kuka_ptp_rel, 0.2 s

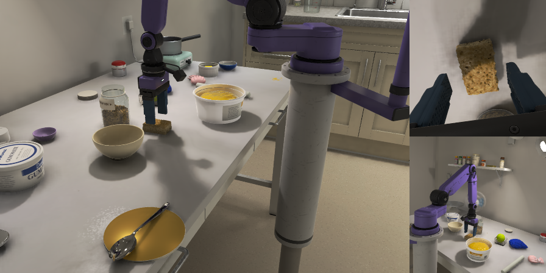R joints 17 25 50 122 0 9 -3, 352 -247 51, 0 0 -100, 64 77 0, 71. Camera 573 744 462, -32 -84 -43, -94 35 0

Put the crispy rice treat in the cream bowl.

PTP_REL {A1 0.03, A2 0.02, A3 0.30, A4 -0.12, A5 -0.07, A6 -0.18, A7 0.01}
GRIP(75.8)
